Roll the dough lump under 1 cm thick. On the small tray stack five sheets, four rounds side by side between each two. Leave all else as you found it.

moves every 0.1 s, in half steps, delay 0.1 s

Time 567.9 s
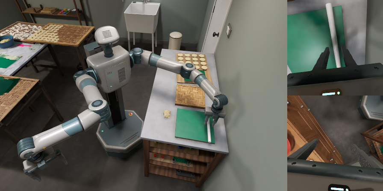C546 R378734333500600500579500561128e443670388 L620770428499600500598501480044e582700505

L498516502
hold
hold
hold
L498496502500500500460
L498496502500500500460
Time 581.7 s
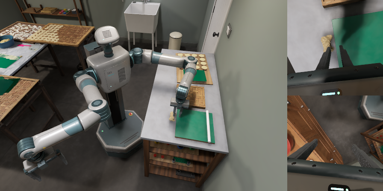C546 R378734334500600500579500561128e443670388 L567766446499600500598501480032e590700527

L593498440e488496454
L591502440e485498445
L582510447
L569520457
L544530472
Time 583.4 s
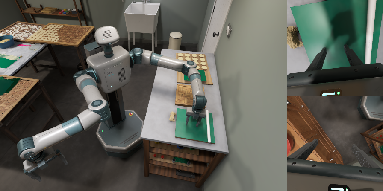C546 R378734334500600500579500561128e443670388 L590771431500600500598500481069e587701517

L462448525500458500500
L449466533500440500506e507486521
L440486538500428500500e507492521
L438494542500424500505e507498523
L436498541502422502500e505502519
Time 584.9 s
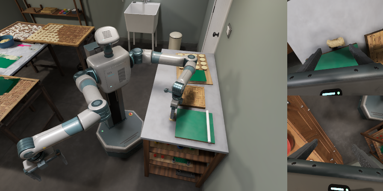C546 R378734334500600500579500561128e443670388 L556761453500600499531500595102e591698530

L489498509500488500503
hold
hold
hold
hold
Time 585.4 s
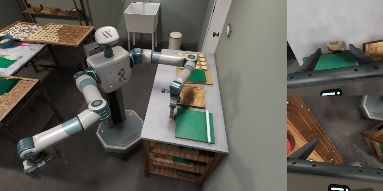C546 R378734334500600500579500561128e443670388 L554761454500600500524500597105e591698530

hold
L502510500500502500497
L506522499500502500495
L510540497
L510552497500502500500e498524498
L508560499e500526502
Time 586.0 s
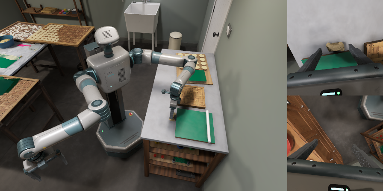C546 R378734334500600500579500561128e443670388 L554764454500600500525500597100e591699530

L502560500
L500552502
L498542502
L500526502
hold
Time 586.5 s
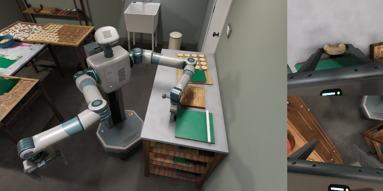C546 R378734334500600500579500561128e443670388 L555776453500600500525500597100e591705531

hold
L498498502500500500480
L498498502
hold
hold
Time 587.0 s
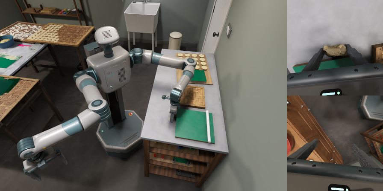C546 R378734334500600500579500561128e443670388 L555778453500600500525500597080e591706531

L500498502500500500486
hold
L500498502500500500490
L500498502500500500490
L500498502500500500495
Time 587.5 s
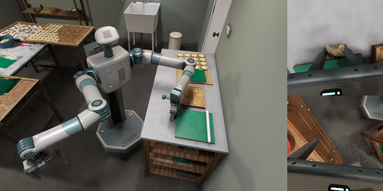C546 R378734334500600500579500561128e443670388 L556778453500600500525500597058e591706531

hold
hold
hold
L498498502500500500497
L498494502
L498482502500500500497
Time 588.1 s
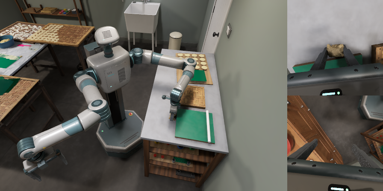C546 R378734334500600500579500561128e443670388 L556778453500600500525500597052e591706531

L502470500498502500500
L517460492498510500497
L535458481500522500500
L561468466500536500497
L581484455500548500500
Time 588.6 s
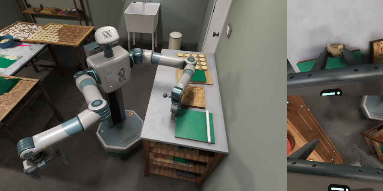C546 R378734334500600500579500561128e443670388 L558772452500600500530500595049e591703531

L594496449500554500497
L594500449500556498500e493492467
L577500456498560498497
L555500465498564498500
L540500475498566498497
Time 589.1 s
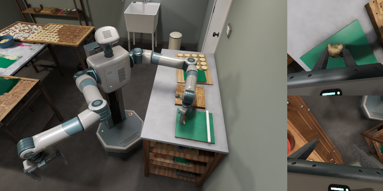C546 R378734333500600500579500561128e443670388 L577771441499600500566500575044e590701525

L531500480498568498500
L529500480498568498497
L527502480500570500500
L527502480500570500497
L527502480500570500500e492498473
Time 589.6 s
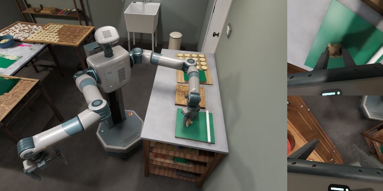C546 R378734334500600500579500561128e443670388 L583771436499600500594500535040e588702521

L527502480498568498500e492498471
L525500479498566498497e492496473
L522502485498556498500
L516502488500544500500
L509504493500526500500
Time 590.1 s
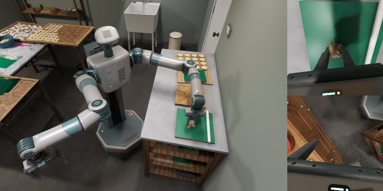C546 R378734334500600500579500561128e443670388 L589772432500600500599500489038e587701517

hold
hold
hold
hold
L500498502500500500532
hold
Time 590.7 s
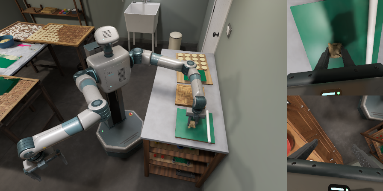C546 R378734334500600500579500561128e443670388 L589773431499600500598501481038e587701516

hold
hold
hold
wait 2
L498484502
L498466502
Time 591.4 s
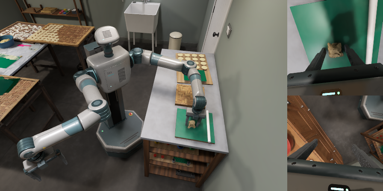C546 R378734334500600500579500561128e443670388 L590773431499600500598501481070e587701516

L498436502
L502416502500500500495
L520412501
L544424500500500500490
L579454497
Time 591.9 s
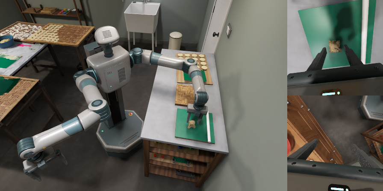C546 R378734334500600500579500561128e443670388 L590761431499600500598501481065e587696517

L606484495500500500491
L620504495e482494453
L620510495500500498497
L600506496
L571502498
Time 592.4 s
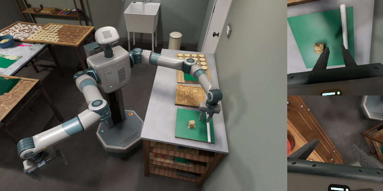C546 R378734334500600500579500561128e442670388 L611757430498600501598502481044e585693511

L538502499
hold
L504500503
hold
hold
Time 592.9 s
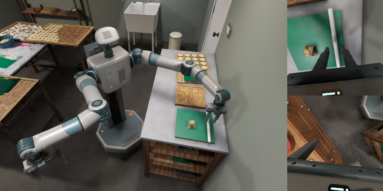C546 R378734334500600500579500561128e442670388 L620757429500600500598501481044e583693506

hold
hold
hold
L498496502
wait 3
L498514502
L498530500
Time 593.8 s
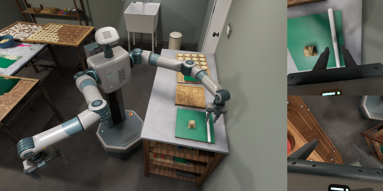C546 R378734334500600500579500561128e442670388 L620757429500600500598500481044e583693506

L498554500500502500500
L498566498
L498564500
L498554502
L498532502
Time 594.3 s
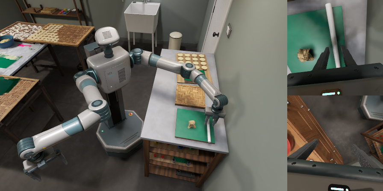C546 R378734334500600500579500561128e442670388 L620769428500600501598500480044e582699505

hold
hold
hold
L498498502498500500460
L498498502498500500460
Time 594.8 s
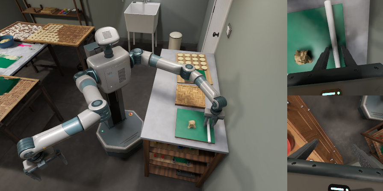C546 R378734334500600500579500561128e442670388 L620772428500600500598500480029e582701505

L497498504500500500471
hold
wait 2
L498484502
L498466502
L492436503
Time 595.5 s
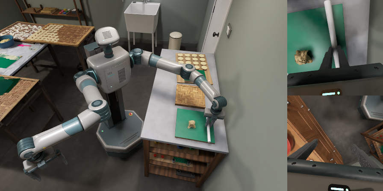C546 R378734334500600500579500561128e442670388 L620770428500600500598500480019e582700505

Re500502500 L485420504500496500500e502458502
L477428505500480500500
L473452506500460500500
L467476505500446500500
L463490505500440500500
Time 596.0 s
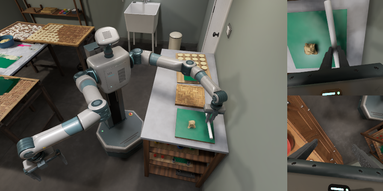C546 R378734334500600500579500561128e442670388 L616758429500600500600500498019e584694508

L457496504500440500500
L454498508500440500500
L453498507500438500500e504498513
L453496507500438502500
L453496506500438502500
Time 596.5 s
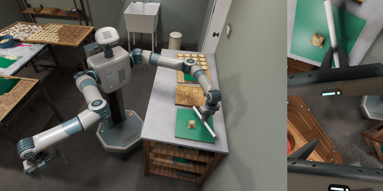C546 R378734334500600500579500561128e442670388 L607758429501600500591499541019e586694512

L455498506500438502500
L453500506500438500500
L453500506500438500500
L453498506500438500500
L455498506500438502500e500500500
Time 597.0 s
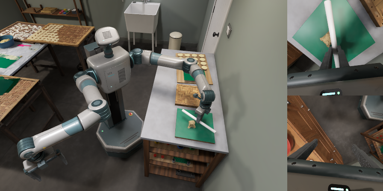C546 R378734334500600500579500561128e442670388 L598758430501600500565499576019e587694515

L457498506500440502500e500496500
L459500506500444502500
L467506505500458500500
L477512505500472500500
hold
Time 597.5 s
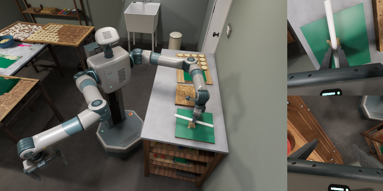C546 R378734334500600500579500561128e442670388 L590759431500600500534499594019e587694516

hold
L498500502
hold
hold
L498508502
L498516500
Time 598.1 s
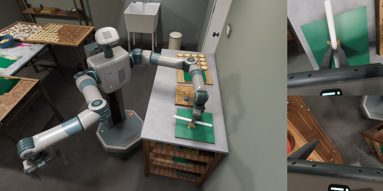C546 R378734334500600500579500561128e442670388 L590760431500600500532500595019e587695516

L498528500
L498534500
L498536502
L498534502
L498526502
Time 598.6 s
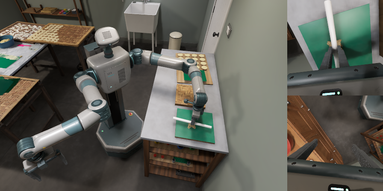C546 R378734334500600500579500561128e442670388 L589765431500600500532500595019e587698516

L498520502500500500517
hold
hold
hold
L499504504
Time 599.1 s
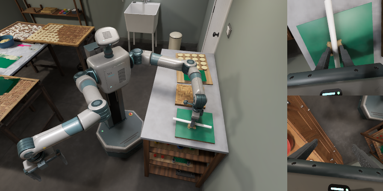C546 R378734333500600500579500561128e442670388 L589767430500600500532500595035e587699516

hold
hold
hold
hold
hold
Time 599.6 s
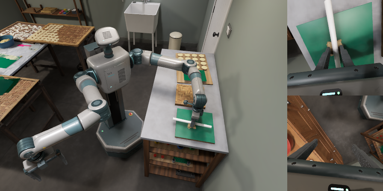C546 R378734334500600500579500561128e442670388 L589768430500600500532500595035e587699516

hold
hold
hold
hold
hold
